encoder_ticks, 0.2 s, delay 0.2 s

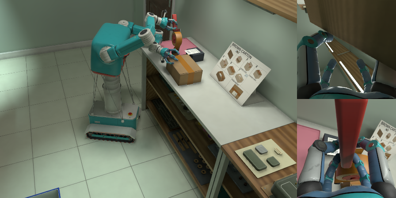R joints 125 28 -70 97 -133 87 11, 531 81 298, 93 20 -32, 12 -96 -24, 26, tips 0 -19 123, 21 0 123, 0 20 123, -21 0 122. L joints 90 16 -66 96 2 -66 32, 556 -160 147, 84 -52 -11, 32 66 -68, 65, tips 0 39 123, 40 0 123, 0 -39 124, -40 0 123. Torso joints 247. Base. Camera 545 -1922 1112, -8 78 -61, 99 12 2
3468,2370,1250,3146,538,3032,2171,26,0,-19,123,21,0,123,0,20,123,-21,0,122,3074,2225,1295,3142,2075,1294,2407,65,0,39,123,40,0,123,0,-39,124,-40,0,123,247,0,0,2048

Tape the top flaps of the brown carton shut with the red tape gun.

3457,2467,1339,3114,619,2979,2122,10,2,10,104,-22,3,85,7,-24,82,17,4,92,3080,2223,1310,3149,2085,1282,2410,72,0,46,122,40,0,124,0,-40,124,-40,0,124,247,0,0,2048
